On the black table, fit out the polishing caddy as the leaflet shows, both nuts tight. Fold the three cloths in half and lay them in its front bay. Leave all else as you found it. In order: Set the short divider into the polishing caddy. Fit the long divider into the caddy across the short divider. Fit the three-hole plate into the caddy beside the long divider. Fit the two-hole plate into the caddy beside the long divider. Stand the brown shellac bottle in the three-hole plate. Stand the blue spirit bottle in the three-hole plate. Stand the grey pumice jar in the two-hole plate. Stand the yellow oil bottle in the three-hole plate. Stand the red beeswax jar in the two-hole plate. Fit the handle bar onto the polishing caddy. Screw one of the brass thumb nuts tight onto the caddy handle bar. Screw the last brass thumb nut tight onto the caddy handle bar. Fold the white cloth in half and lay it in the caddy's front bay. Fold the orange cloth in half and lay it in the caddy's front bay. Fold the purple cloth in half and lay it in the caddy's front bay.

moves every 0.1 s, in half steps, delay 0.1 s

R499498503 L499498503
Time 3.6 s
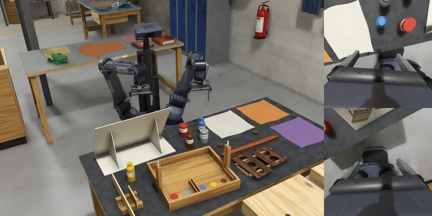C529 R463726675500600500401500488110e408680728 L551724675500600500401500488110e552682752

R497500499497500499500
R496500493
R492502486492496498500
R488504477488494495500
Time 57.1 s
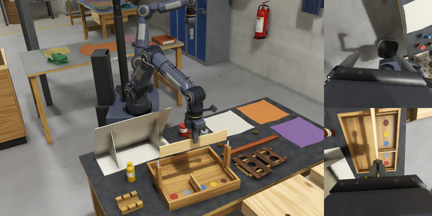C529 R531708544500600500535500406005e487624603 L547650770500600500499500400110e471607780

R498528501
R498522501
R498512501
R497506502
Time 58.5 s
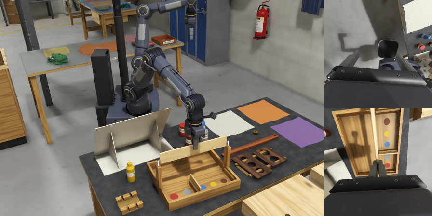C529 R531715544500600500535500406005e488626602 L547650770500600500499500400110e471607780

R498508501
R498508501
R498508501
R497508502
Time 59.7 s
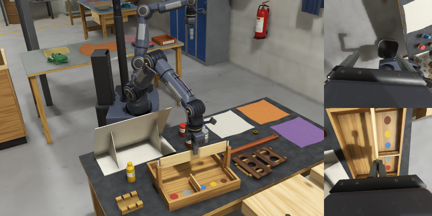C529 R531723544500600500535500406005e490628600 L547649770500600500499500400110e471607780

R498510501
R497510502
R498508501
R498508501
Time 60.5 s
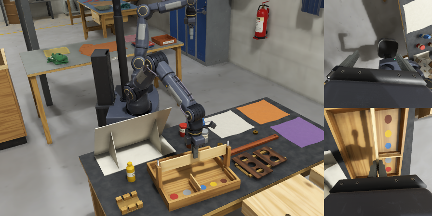C529 R531728544500600500535500406005e491630598 L547650770500600500499500400110e471607780

R498508501
R498508501
R498510501
R497510502
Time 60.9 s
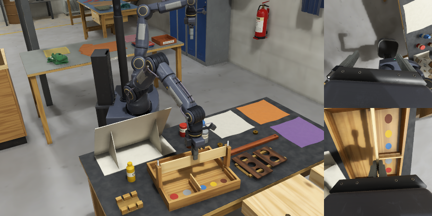C529 R531730544500600500535500406005e492631598 L547650770500600500499500400110e471607780

R497510502
R498510501
R498508501
R498508501
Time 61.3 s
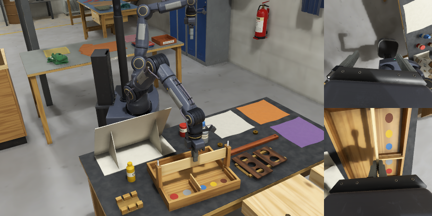C529 R531733544500600500535500406005e492632597 L547649770500600500499500400110e471607780

R497508502
R498510501
R498508501
R498508501
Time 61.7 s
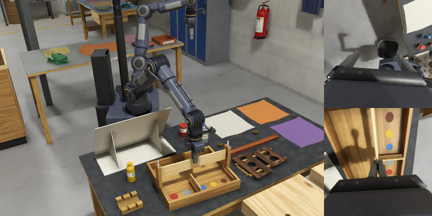C529 R531735544500600500535500406005e493633596 L547649770500600500499500400110e471607780

R499510503
R499510503
R498510501
R497508502
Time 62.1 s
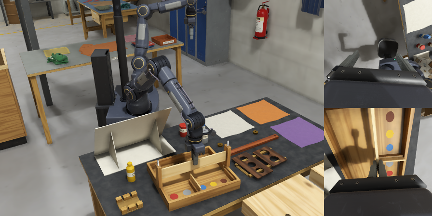C529 R531738544500600500535500406005e493634596 L547650770500600500499500400110e471607780

R498508501
R498504501
hold
hold
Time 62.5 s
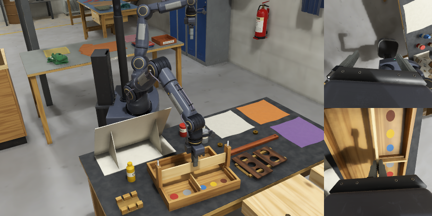C529 R531740544500600500535500406005e494635595 L547649770500600500499500400110e471607780

R499498503
R499500503
R498504501
R497506502
R497508502
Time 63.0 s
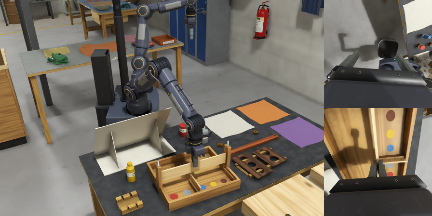C529 R531741544500600500535500406005e494636595 L547650770500600500499500400110e471607780

R499508503
R498506501
R498506501
R498506501
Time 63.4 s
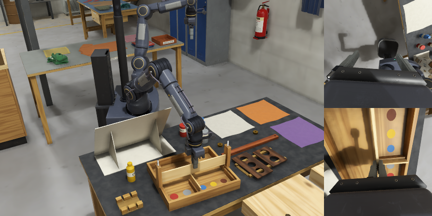C529 R531743544500600500535500406005e495637594 L547650770500600500499500400110e471607780

R498508501
R498506501
R498506501
R498504504
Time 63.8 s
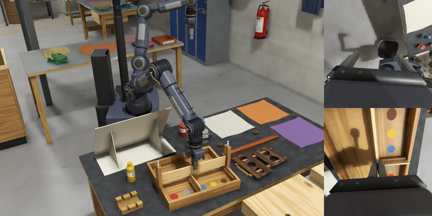C529 R531745544500600500535500406005e495637594 L547649770500600500499500400110e471607780

R497504502
R498504501
R498506501
R498504501
